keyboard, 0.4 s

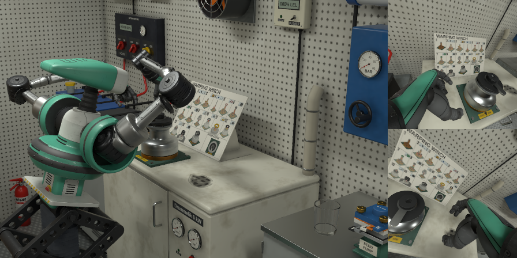R -106 522 2053, 1 100 0, 91 -1 42, 57, tips 15 11 124, 23 82 125, 6 83 125, -10 41 66, -21 39 59. L -294 579 2324, 40 69 -60, -82 -2 -57, 44, tips 15 -6 124, 15 -87 125, 7 -43 74, -10 -40 66, -21 -39 60. Base. Camera 1595, 0 29 96, 100 0 0

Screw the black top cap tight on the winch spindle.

esc
